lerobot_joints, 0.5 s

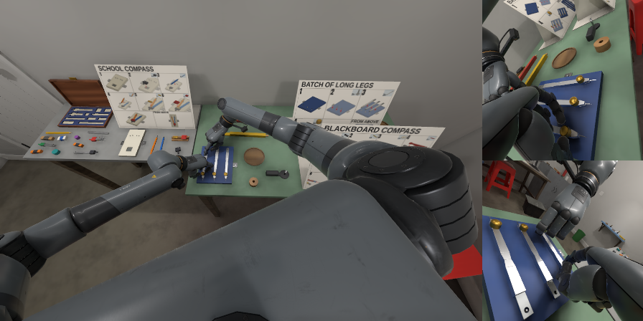R joints 39 27 -41 62 92 -69 -82, 565 -88 21, -2 14 -99, -14 98 14, 0, tips 35 77 94, 30 110 121, 6 40 65, -13 38 59. L joints 40 46 -78 105 52 -35 -2, 457 14 24, -1 1 -100, -30 95 2, 9, tips 17 -29 107, 26 -64 109, 6 -44 75, -13 -41 66. Torso joints 740. Base. Head -24 61. Camera 110 -26 696, 44 -19 -88, -40 -92 0
{"right_j1.pos": 39.0, "right_j2.pos": 27.0, "right_j3.pos": -41.0, "right_j4.pos": 62.1, "right_j5.pos": 91.5, "right_j6.pos": -69.4, "right_j7.pos": -82.1, "right_grip.pos": 0, "right_thumb_x.pos": 35.0, "right_thumb_y.pos": 77.2, "right_thumb_z.pos": 94.1, "right_index_x.pos": 29.5, "right_index_y.pos": 110.2, "right_index_z.pos": 120.7, "right_middle_x.pos": 5.6, "right_middle_y.pos": 40.2, "right_middle_z.pos": 64.9, "right_ring_x.pos": -13.0, "right_ring_y.pos": 37.8, "right_ring_z.pos": 59.5, "left_j1.pos": 40.1, "left_j2.pos": 45.6, "left_j3.pos": -77.7, "left_j4.pos": 104.6, "left_j5.pos": 52.1, "left_j6.pos": -35.2, "left_j7.pos": -2.2, "left_grip.pos": 9, "left_thumb_x.pos": 16.9, "left_thumb_y.pos": -28.8, "left_thumb_z.pos": 107.2, "left_index_x.pos": 25.5, "left_index_y.pos": -64.2, "left_index_z.pos": 108.7, "left_middle_x.pos": 5.6, "left_middle_y.pos": -43.5, "left_middle_z.pos": 74.8, "left_ring_x.pos": -13.2, "left_ring_y.pos": -40.8, "left_ring_z.pos": 66.4, "t1.pos": 740.1, "forward.pos": 0.0, "left.pos": 0.0, "turn_left.pos": 0.0, "pan.pos": -23.7, "tilt.pos": 61.5}

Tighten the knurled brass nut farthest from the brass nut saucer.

{"right_j1.pos": 39.1, "right_j2.pos": 26.8, "right_j3.pos": -41.3, "right_j4.pos": 61.8, "right_j5.pos": 91.1, "right_j6.pos": -69.1, "right_j7.pos": -82.0, "right_grip.pos": 0, "right_thumb_x.pos": 35.0, "right_thumb_y.pos": 77.0, "right_thumb_z.pos": 94.3, "right_index_x.pos": 29.5, "right_index_y.pos": 107.5, "right_index_z.pos": 121.7, "right_middle_x.pos": 5.6, "right_middle_y.pos": 39.6, "right_middle_z.pos": 65.0, "right_ring_x.pos": -12.8, "right_ring_y.pos": 37.8, "right_ring_z.pos": 59.4, "left_j1.pos": 20.2, "left_j2.pos": 37.6, "left_j3.pos": -65.2, "left_j4.pos": 106.4, "left_j5.pos": 12.1, "left_j6.pos": -48.8, "left_j7.pos": 36.9, "left_grip.pos": 9, "left_thumb_x.pos": 16.9, "left_thumb_y.pos": -28.9, "left_thumb_z.pos": 107.2, "left_index_x.pos": 25.4, "left_index_y.pos": -64.5, "left_index_z.pos": 108.6, "left_middle_x.pos": 5.6, "left_middle_y.pos": -43.5, "left_middle_z.pos": 74.9, "left_ring_x.pos": -13.3, "left_ring_y.pos": -40.6, "left_ring_z.pos": 65.8, "t1.pos": 740.1, "forward.pos": 0.0, "left.pos": 0.0, "turn_left.pos": 0.0, "pan.pos": -23.6, "tilt.pos": 61.4}
